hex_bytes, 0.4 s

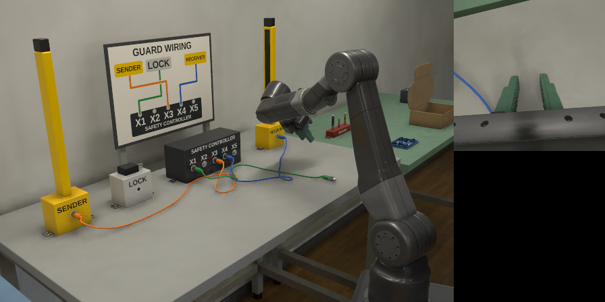R 261 476 1577, 51 76 40, 61 0 -79, 29. Base. Camera 569, -1 31 95, 100 3 0

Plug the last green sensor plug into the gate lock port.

75B9637A65BD7CBACBBD1800800800
